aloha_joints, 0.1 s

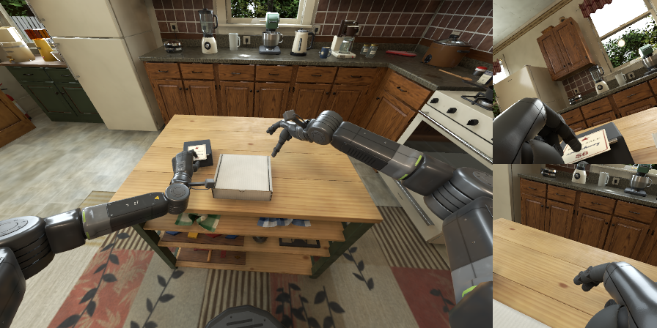R joints 79 50 -73 93 59 -44 63, 633 -182 163, 20 48 -86, 98 -10 17, 96, tips 15 -12 123, 24 106 124, 7 106 126, -10 40 66, -22 39 60. L joints 70 35 -95 92 -28 -60 123, 657 118 82, 76 -18 -62, -65 -17 -74, 4, tips 15 -34 123, 16 -62 124, 6 -44 73, -10 -41 65, -21 -39 58. Torso joints 254. Base. Camera 116 -12 553, 72 -10 -69, -13 -99 1
[1.226, 0.607, -1.659, 1.608, -0.497, -1.042, 2.148, 0.04, 0.015, -0.034, 0.123, 0.016, -0.062, 0.124, 0.006, -0.044, 0.073, -0.010, -0.041, 0.065, -0.021, -0.039, 0.058, 1.376, 0.872, -1.280, 1.625, 1.029, -0.766, 1.100, 1.00, 0.015, -0.012, 0.123, 0.024, 0.106, 0.124, 0.007, 0.106, 0.126, -0.010, 0.040, 0.066, -0.022, 0.039, 0.060, 0.254, 0.000, 0.000, 0.000]

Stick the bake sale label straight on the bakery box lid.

[1.243, 0.597, -1.675, 1.579, -0.493, -1.027, 2.166, 0.04, 0.015, -0.033, 0.124, 0.015, -0.063, 0.125, 0.006, -0.044, 0.074, -0.010, -0.040, 0.065, -0.022, -0.039, 0.058, 1.376, 0.875, -1.280, 1.630, 1.030, -0.767, 1.102, 1.00, 0.015, -0.012, 0.123, 0.024, 0.105, 0.124, 0.007, 0.106, 0.126, -0.010, 0.040, 0.066, -0.021, 0.039, 0.060, 0.254, 0.000, 0.000, 0.000]
